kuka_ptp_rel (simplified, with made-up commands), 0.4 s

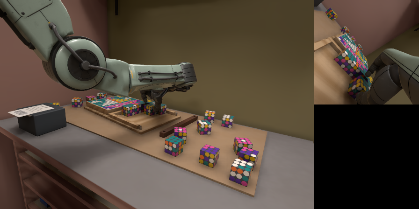R joints 34 27 62 64 -80 -107, 688 -157 65, 48 19 -86, 41 81 41, 30, tips 20 22 149, 19 90 150, 8 53 89, -13 48 79. Torso joints 714. Base. Camera -70 -377 296, 93 23 -28, 25 -97 4

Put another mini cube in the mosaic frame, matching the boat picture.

PTP_REL {A1 -1.61, A2 -0.18, A3 0.31, A4 -0.12, A5 1.38, A6 0.87}
GRIP(29.9)
